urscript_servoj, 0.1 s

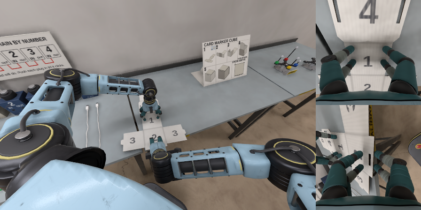R joints 74 -4 -117 109 -154 71 93, 302 155 26, 46 39 -80, -61 -52 -60, 23, tips 19 -19 131, 19 20 131, -19 20 131, -19 -20 131. L joints 73 60 -97 102 -103 71 -4, 448 278 17, 0 0 -100, 65 -76 0, 61, tips 19 39 131, 19 -39 131, -19 -39 131, -19 39 131. Torso joints 704. Base. Head 30 50. Camera 119 40 600, 56 32 -77, 50 -87 0
servoj([1.2906, -0.0761, -2.0381, 1.9083, -2.6808, 1.2338, 1.6313]) # right
rq_move(202) # right
set_thumb([0.019, -0.019, 0.131]) # right
set_index([0.019, 0.020, 0.131]) # right
set_middle([-0.019, 0.020, 0.131]) # right
set_ring([-0.019, -0.020, 0.131]) # right
servoj([1.2771, 1.0426, -1.6873, 1.7784, -1.8053, 1.2442, -0.0739]) # left
rq_move(115) # left
set_thumb([0.019, 0.039, 0.131]) # left
set_index([0.019, -0.039, 0.131]) # left
set_middle([-0.019, -0.039, 0.131]) # left
set_ring([-0.019, 0.039, 0.131]) # left
set_torso([0.704])
set_base([0.000, 0.000, 0.0000])
set_head([0.5232, 0.8723])

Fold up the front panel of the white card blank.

servoj([1.3411, -0.0676, -1.9672, 1.9502, -2.6062, 1.2685, 1.5935]) # right
rq_move(203) # right
servoj([1.2748, 1.0371, -1.6897, 1.7723, -1.8055, 1.2451, -0.0753]) # left
rq_move(114) # left
set_index([0.019, -0.038, 0.131]) # left
set_middle([-0.019, -0.038, 0.131]) # left
set_ring([-0.019, 0.038, 0.131]) # left
set_base([0.000, 0.000, -0.0004])
set_head([0.5219, 0.8724])
